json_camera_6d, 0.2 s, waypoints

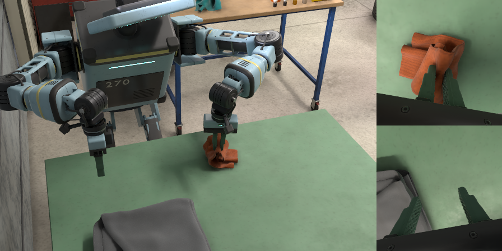R -262 119 1415, 2 86 51, -24 -49 84, 61. L 103 72 1646, -4 81 58, -100 -3 -3, 13. Base. Camera 1091, 0 -81 -59
{"right": {"position": [-0.262, 0.119, 1.415], "rotation": [-0.971, 0.141, -0.193, -0.238, -0.493, 0.837], "gripper": 0.061}, "left": {"position": [0.103, 0.072, 1.646], "rotation": [0.010, 0.585, -0.811, -0.999, -0.028, -0.032], "gripper": 0.013}, "base": [0.000, 0.000, 0.000]}

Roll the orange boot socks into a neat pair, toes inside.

{"right": {"position": [-0.262, 0.119, 1.415], "rotation": [-0.971, 0.141, -0.194, -0.238, -0.493, 0.837], "gripper": 0.061}, "left": {"position": [0.103, 0.062, 1.639], "rotation": [0.010, 0.586, -0.810, -0.984, -0.140, -0.114], "gripper": 0.009}, "base": [0.000, 0.000, 0.000]}
